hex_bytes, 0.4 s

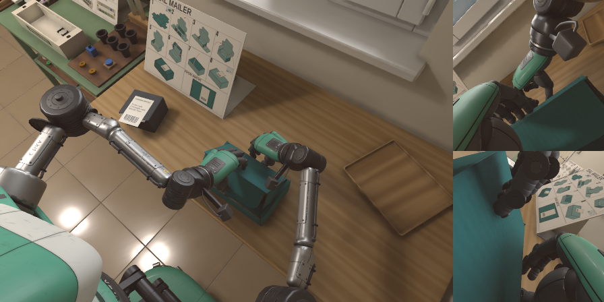R 25 810 447, -16 97 18, -64 -24 73, 17, tips 15 31 124, 24 62 125, 6 63 125, -10 40 66, -21 39 60. L -49 729 352, 14 97 18, -61 23 -76, 54, tips 15 -12 124, 21 -81 125, 4 -81 125, -12 -81 122, -27 -83 109. Base. Camera 870, -8 86 51, 100 9 0

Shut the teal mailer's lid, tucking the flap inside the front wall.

800800800800800800D368008008008008008008008008008008008008008008008027E489D8AE8048027908057F1807800800800800800800800800800800800800800800800
